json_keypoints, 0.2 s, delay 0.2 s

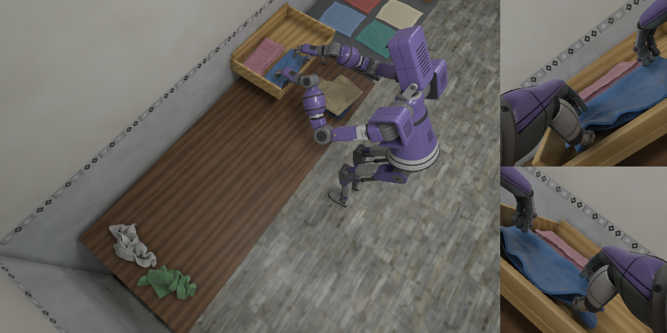R 709 -37 213, 41 10 -91, 88 21 42, 40, tips 15 19 124, 21 74 125, 4 74 125, -13 75 121. L 694 147 213, 43 -2 -90, -90 3 -43, 40, tips 15 -19 124, 21 -74 126, 4 -74 125, -12 -75 122. Base. Camera 120 1193 1583, 24 -33 -91, -77 -63 2
{"right": {"points": [659.7, -48.1, 321.6, 682.7, -43.0, 200.1, 735.5, -30.3, 225.5], "thumb": [15.1, 19.4, 124.1], "index": [20.8, 74.3, 125.5], "middle": [4.3, 74.3, 125.2], "ring": [-12.9, 74.7, 121.5]}, "left": {"points": [643.1, 149.2, 321.3, 667.1, 148.0, 200.0, 721.5, 146.4, 225.7], "thumb": [15.3, -19.1, 124.4], "index": [20.9, -74.4, 125.5], "middle": [4.0, -74.2, 125.3], "ring": [-12.4, -74.7, 121.6]}, "base": [0.0, 0.0, 0.000]}

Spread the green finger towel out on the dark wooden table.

{"right": {"points": [642.1, -48.1, 338.4, 664.2, -43.0, 216.9, 717.0, -30.3, 241.7], "thumb": [15.0, 19.6, 124.0], "index": [20.8, 74.2, 125.5], "middle": [4.3, 74.4, 125.2], "ring": [-12.8, 74.7, 121.4]}, "left": {"points": [625.7, 147.8, 337.2, 648.6, 147.6, 215.6, 703.2, 145.8, 240.7], "thumb": [14.9, -18.9, 124.8], "index": [20.9, -74.9, 125.7], "middle": [3.9, -74.3, 125.3], "ring": [-12.3, -74.5, 121.6]}, "base": [0.1, 0.2, 0.000]}
